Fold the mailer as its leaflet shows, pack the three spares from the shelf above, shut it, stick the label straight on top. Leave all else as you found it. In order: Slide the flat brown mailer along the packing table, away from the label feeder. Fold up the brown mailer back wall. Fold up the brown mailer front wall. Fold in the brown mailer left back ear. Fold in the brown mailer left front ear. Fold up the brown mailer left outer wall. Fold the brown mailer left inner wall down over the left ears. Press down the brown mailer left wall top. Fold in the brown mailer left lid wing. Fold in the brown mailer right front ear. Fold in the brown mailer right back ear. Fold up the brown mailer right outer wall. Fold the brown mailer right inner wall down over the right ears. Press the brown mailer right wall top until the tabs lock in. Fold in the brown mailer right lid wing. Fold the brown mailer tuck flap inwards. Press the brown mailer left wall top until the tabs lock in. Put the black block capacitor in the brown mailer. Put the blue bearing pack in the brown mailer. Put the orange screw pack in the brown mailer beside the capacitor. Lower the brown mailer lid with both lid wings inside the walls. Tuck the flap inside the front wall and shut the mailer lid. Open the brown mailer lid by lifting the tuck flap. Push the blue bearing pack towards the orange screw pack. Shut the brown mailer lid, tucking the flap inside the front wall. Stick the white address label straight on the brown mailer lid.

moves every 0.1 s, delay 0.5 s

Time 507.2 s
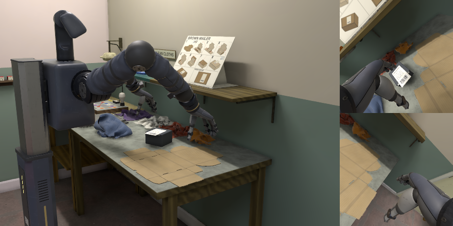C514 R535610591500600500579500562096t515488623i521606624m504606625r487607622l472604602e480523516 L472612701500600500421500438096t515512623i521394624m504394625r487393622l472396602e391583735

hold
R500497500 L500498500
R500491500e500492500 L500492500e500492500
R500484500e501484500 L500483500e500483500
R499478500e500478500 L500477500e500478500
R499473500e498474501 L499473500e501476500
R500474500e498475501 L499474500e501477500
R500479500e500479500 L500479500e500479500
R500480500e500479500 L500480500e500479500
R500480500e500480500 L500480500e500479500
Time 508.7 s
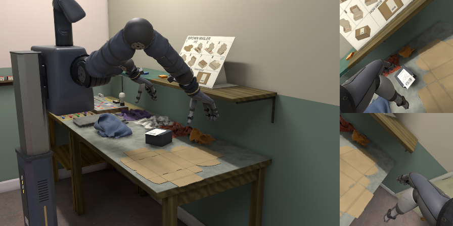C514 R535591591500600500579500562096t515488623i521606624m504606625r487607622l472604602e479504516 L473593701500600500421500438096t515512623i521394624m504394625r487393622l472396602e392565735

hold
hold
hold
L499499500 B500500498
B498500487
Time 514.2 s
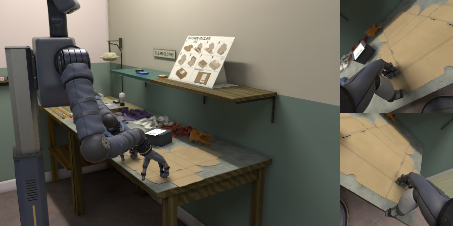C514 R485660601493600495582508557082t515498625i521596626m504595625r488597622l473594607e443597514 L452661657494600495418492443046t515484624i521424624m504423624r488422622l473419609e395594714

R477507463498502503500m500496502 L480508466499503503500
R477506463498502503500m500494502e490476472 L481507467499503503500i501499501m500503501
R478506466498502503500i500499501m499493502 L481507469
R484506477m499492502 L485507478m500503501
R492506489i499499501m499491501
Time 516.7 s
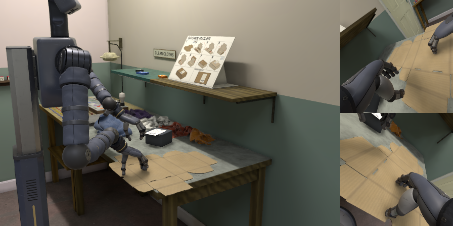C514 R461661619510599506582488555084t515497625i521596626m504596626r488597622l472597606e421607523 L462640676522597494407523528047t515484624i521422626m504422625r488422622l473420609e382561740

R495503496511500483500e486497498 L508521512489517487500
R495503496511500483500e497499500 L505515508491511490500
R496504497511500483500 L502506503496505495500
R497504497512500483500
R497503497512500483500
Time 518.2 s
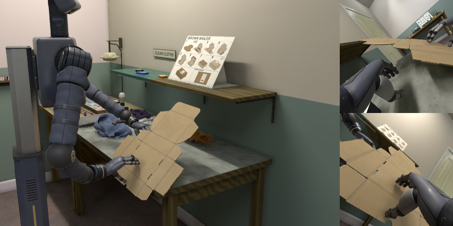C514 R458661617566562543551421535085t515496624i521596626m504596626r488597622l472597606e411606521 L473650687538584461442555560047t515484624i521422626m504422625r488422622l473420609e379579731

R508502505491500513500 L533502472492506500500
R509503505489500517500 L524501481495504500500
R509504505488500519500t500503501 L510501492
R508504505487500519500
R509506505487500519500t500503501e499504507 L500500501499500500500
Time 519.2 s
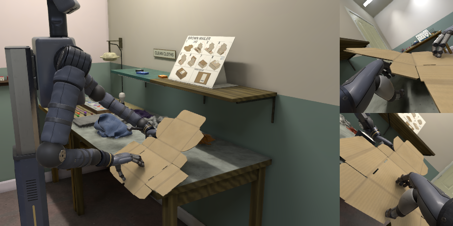C514 R460662619538589524574455550084t515497624i520596626m503595624r488597622l472597606e405604521 L491652666531574440450566556047t515484624i521422626m504422625r488422622l473420609e404589715

R500512500494499509500t500507501m501504503 L485495486520506507500
Rt500509501m502506503 L485497486520505505500
Rm502506504 L485498485519505502500i501499500
Rt500509502m502507504 L485500486520505500500
Rt500510502 L485502485521504499500i501499501
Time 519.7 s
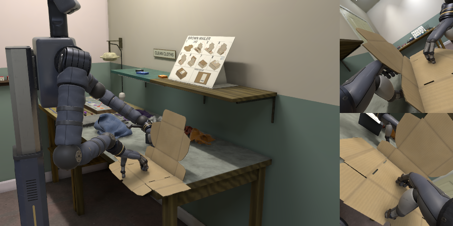C514 R462662620508599506583490555085t515494624i521596625m503593623r488597622l472597606e418608525 L488651663523584452450553568046t515484624i520423625m504422625r488422622l473420609e403582722

Rm502508503 L485505484520504499500i502499501
Rt500510501 L486507485520504501500
Rm503509502 L491506492515503502500
L497504500
Rm503509502 L499504501502501501500
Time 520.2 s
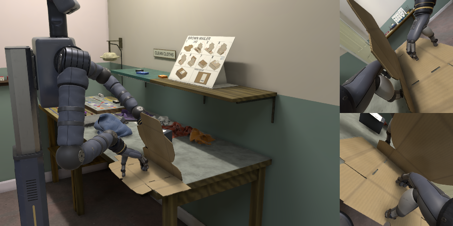C514 R462662620508600505583491555084t515496624i521596625m503593625r488597622l472597606e419608525 L479650656518597485455522586046t515484624i520423625m504422625r488422622l473420609e416560728

hold
Rt499509501m502509503
Rm502509502
Li502501500
Rm502510502 L506502503493500502500
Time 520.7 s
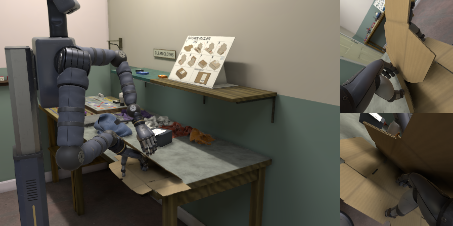C514 R462662619508600505583491555083t516497624i521596625m504595625r488597622l472597606e419608525 L474651653518598504457504590047t515484624i521421626m504422625r488422622l473420609e435541716

L515500511485498502500
L522500522481497502500e439562532
L524503528479496502500e447562514
Rm502510501 L525506527477496502500
L524510528476496502500
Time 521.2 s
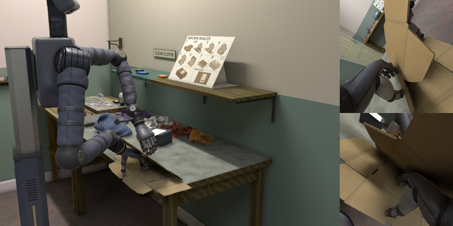C514 R462662619508600505583491555083t515498625i521596625m504595625r488597622l472597606e418608525 L475651653518598501457507590046t515484624i521423625m504422625r488422622l473420609e432544719

R498511497499500503500t502505501m500509500 L520510528477494501500i499501500
R491497494503503500500i500498501m499503500 L512507530484492500500
R486485491508504497500t502510501i500491501m499497500r500496500l500497501 L503503532492490500500
R485483487511502493500t502522499i499484501m499488500 L495499532497489501500i499500500
R486491482511500492500t502523499i499485501 L489497531499489501500
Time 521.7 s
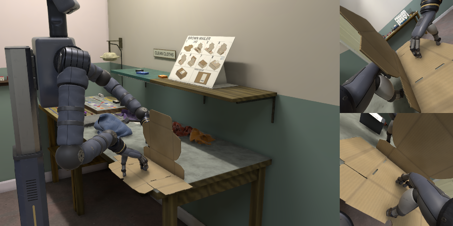C514 R461662620508600505583491555084t513500625i521596625m505601626r488597622l472597606e419608525 L486652664515592464451538578047t515484624i523422626m504422625r488422622l473420609e409574724

R488498480511499492500t500491498i500502499m499501499l500498501e480479473 L489496531500489501500
R492501479512499492500t499486499i500505499m500496499r500495500l500496502 L490496530500489502500
R495504479512498491500t499489499i501501499m500492499r500490500l500495502 L489495526499487503500
R495506479511498490500t500498500i500498500m500496500r500496500l500494501e479483486 L487492521499485503500
R496508480510498490500t500501500m500495500r500496500e495488487 L487490513499483504500
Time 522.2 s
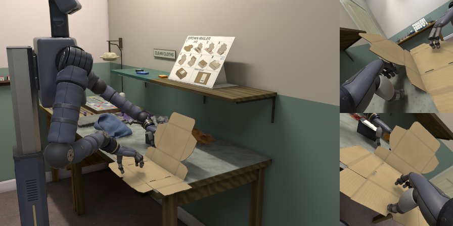C514 R456656615516597519583476550053t516521625i521582626m504596626r488593622l473594607e408602515 L487653681521585453438549561047t515484624i521422626m504422625r488422622l473420609e401579725

R499510482510497491500m500495500r500498500l500498500e511492487 L489489505498482506500
R501512482512497490500t500503500i500498500m500495500r500496500l500498500e526495488 L490489500498481507500
R502513480513497489500i500497500m500494500r500496500l500497500e534499491 L490488498498479507500
R503511481514496488500t500504500i500495500m500495500r500495500l500495500e531503497 L489489496497477508500
R504510483513496488500t500504500i500496500m500495500r500496500l500496500 L487492493496477509500
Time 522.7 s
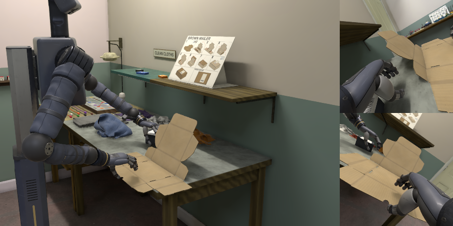C514 R453658604532587539575452546064t515509624i521584625m504591625r488586622l473587609e398592506 L481649693529586458422546542047t515484624i521422626m504422625r488422622l473420609e386575733

R505508488511496491500t500504500i500495500m500495500r500495500l500496500 L488495492495478509500
R507506493508497493500t500504500i500496500m500495500r500496500l500496500 L490497491494478509500
R510504497506498494500t500504500i500495500m500495500r500495500l500496500 L491499490494478509500
R511503499506498495500t500504500i500496500m500495500r500496500l500496500 L491501489494478509500
R510501501504498497500t500504500i500494500m500495500r500495500l500495500e514505506 L491501488494478509500
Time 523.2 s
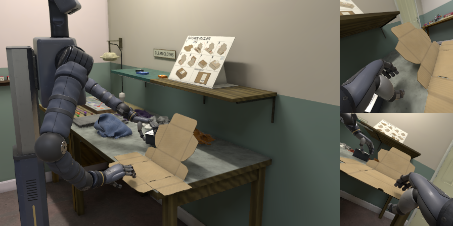C514 R455664595545567559559428536053t515513624i521580626m504583625r488580622l473582609e413593502 L475643692531589466406534504047t515484624i521422626m504422625r488422622l473420609e374571736

R507499503502499499500t500504500i500494500m500495500r500495500l500495500e514502503 L492501488493478509500
R507498503t500504500i500494500m500495500r500495500l500495500e510500501 L494501491495484506500
R506499503t500504500i500494500m500495500r500495500l500495500e508500501 L497501496498493503500
R506499504t500504500i500494500m500495500r500495500l500495500
R505499504t500505500i500494500m500495500r500495500l500495500
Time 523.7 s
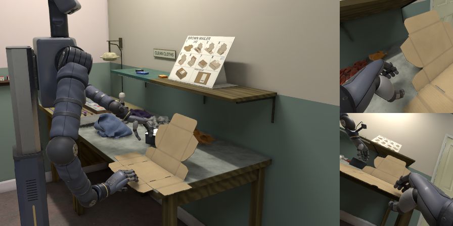C514 R460665593548554569549418530039t515520624i521572626m504574625r488573622l472575609e420596506 L469643686529590468410514458047t515484624i521422626m504422625r488422622l473420609e369576733

R504499503t500505500i500494500m500495500r500495500l500495500
Rt500505500i500494500m500495500r500495500l500495500
Rt500505500i500494500m500495500r500495500l500495500
Rt500505500i500494500m500495500r500495500l500495500
Rt499500500i500494500m500495500r500499500l500495500
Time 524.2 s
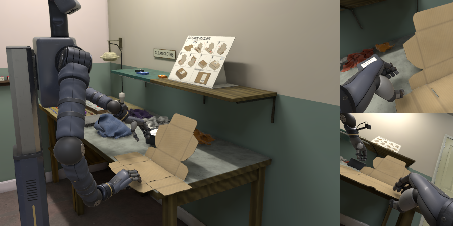C514 R463664595548554569549418529026t515525625i521563626m504567625r488566622l472568609e424597507 L468643684529590468415508448047t515484624i521422626m504422625r488422622l473420609e369579731

Rt500499500i500494500m500495500l500494500
Ri500498500m500495500l500494500
Rt501512497i500494498m500498499r500498499l500494500
Rt503527491i499488494m500495497r500497499
Rt504539483i499483491m500492495r500495498
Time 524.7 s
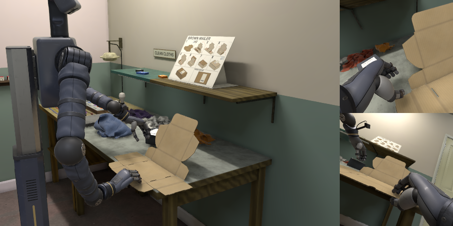C514 R464664595548554569549418529013t515530625i521555626m504560626r488561622l472560609e424597507 L468643684528590468415509449047t515484624i521422626m504422625r488422622l473420609e369579731

Rt504536483i498480489m500490494l501497499
Rt503529486i499477488m500488494r501495498l502495498
Rt504527487m501488494l502494498
hold
hold
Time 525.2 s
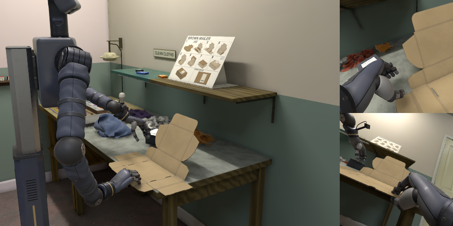C514 R464663595549553569549417529004t516537622i520553626m504559625r488559621l472555610e424597507 L468643684529590468415509449047t515484624i521422626m504422625r488422622l473420609e369579731

L502500500
hold
hold
R500503500498499504500
R505498501493498511500
R509493503488497520500
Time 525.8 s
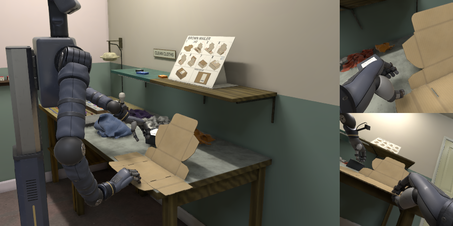C514 R464663595550552569547417529002t516539622i521553626m505558625r488558621l472554610e424597507 L468643684529590468415509449047t515484624i521422626m504422625r488422622l473420609e369579731

R511491505485497524500
R510491506485497524500t503526487l502494498
R508493505488498520500
R505496504492498515500 L500500500
R505497503493499512500e491499498
